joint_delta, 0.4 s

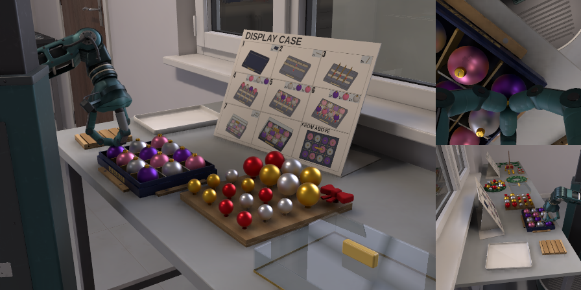R joints 64 -21 128 -41 -95 -108, 95 -203 49, -1 -3 -100, 80 60 -3, 5, tips 0 -11 136, 9 5 136, -10 6 136. Torso joints 713. Base. Camera -1078 -404 449, 94 -3 -33, -4 -100 -3

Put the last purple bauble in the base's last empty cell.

R502499500502504497501t500499500i501500500m499500500 B500500500
